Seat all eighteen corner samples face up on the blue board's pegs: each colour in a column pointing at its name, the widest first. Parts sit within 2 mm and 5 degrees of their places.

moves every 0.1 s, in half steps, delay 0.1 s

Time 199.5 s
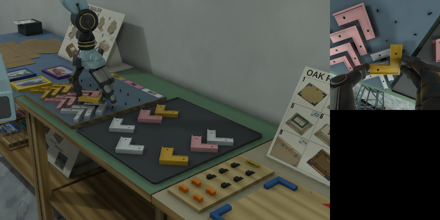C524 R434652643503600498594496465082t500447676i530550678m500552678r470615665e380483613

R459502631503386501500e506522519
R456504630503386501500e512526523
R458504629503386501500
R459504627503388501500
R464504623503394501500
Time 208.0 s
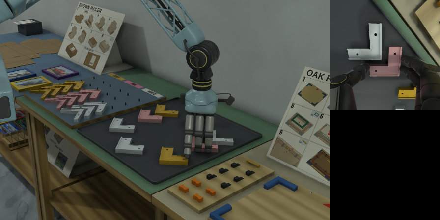C524 R530664573500600498485498401081t500446676i530549678m500550678r470612667e450516603

Rt500506500i500498500m500497500r500493504
Rt500505500i500499500m500498500r500497502
Rt500504500r500502498
R498502501t500503500i500499500m500498500r500503498
R498494501m500498500r500505497
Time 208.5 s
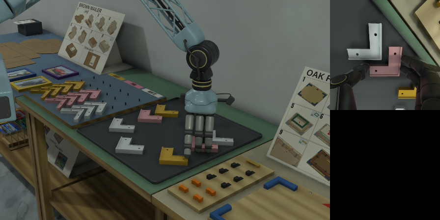C524 R530664573500600498485498401082t500446676i530550678m500551678r470609669e450516603

R498480501r500505496
R494466507498494501500
R486460519498484501500t500504500m500497500
R468460542500464500500r500501499
R448464571500442500500i500498500
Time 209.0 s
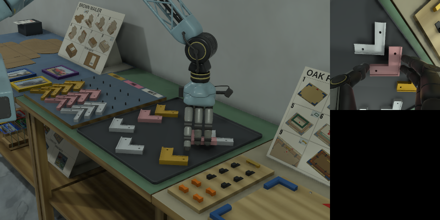C524 R528658575500600497493497400082t500446676i530550678m500551678r470614665e447512604

R428470595500422500500r500499501e430444515
R413478616498406501500
R403486629498394501500
R398492636500388500500
R397496639500386500500
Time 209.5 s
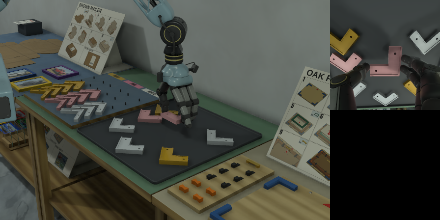C524 R508652602502600497565496424082t500446676i530550678m500551678r470613666e430498606

R395500639501386502500e445470509
R395500639501386502500r500501499
R397502639501386502500t500503500
R397502639503386501500
R397504639503388501500
